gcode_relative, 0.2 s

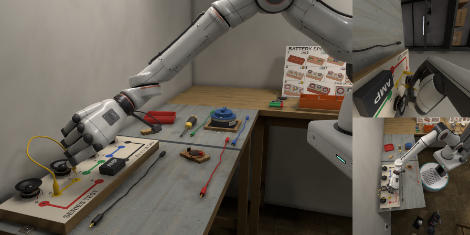R 892 81 878, 76 -5 -64, 13 99 8, 0, tips 24 52 155, 26 78 157, 9 64 90, -14 61 80, -32 59 73. Base. Camera 641 865 1232, -4 -96 -29, -100 4 -2

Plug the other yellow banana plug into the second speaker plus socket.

G91 G1 X2.2 Y-0.6 Z-6.3
